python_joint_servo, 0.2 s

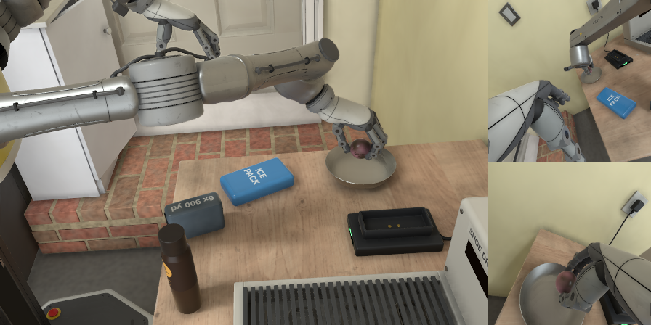R joints 91 24 -97 44 -115 57 -95, 866 -90 77, 17 3 -98, 86 -50 14, 40, tips 14 24 134, 25 80 135, 7 79 135, -11 74 131. L joints 96 53 -65 118 -107 93 -94, 519 61 271, 0 0 -100, -100 0 0, 104, tips 9 10 133, 25 -112 135, 6 -113 135, -11 -113 131. Torso joints 755. Camera 518 -910 728, 8 79 -61, 98 -17 -9
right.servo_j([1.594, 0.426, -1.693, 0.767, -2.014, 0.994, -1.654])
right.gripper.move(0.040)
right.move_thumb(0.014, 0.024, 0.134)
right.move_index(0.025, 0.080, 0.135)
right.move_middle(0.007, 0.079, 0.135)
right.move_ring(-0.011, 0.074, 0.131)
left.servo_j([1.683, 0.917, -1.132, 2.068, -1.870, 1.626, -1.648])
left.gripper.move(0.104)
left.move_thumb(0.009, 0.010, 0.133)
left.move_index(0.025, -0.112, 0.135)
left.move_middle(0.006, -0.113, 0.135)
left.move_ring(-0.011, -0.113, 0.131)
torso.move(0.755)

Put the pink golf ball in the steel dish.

right.servo_j([1.593, 0.420, -1.694, 0.762, -2.018, 0.993, -1.645])
right.gripper.move(0.025)
right.move_thumb(0.015, 0.043, 0.130)
right.move_index(0.024, 0.067, 0.132)
right.move_middle(0.006, 0.073, 0.134)
